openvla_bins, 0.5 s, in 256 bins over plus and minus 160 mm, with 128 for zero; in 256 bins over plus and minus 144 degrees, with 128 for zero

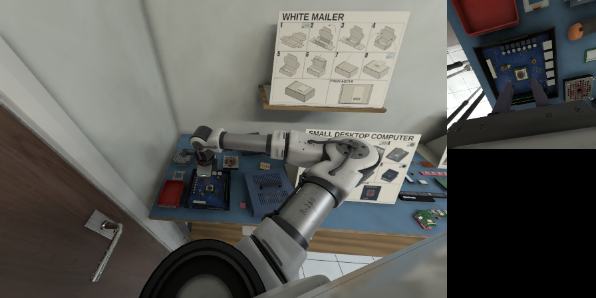R -65 125 628, 0 70 71, 6 -71 70, 37. Base. Head -16 45. Camera 621, 0 -71 -71

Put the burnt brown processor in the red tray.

129 143 142 128 128 128 79 128 128 128 128 128
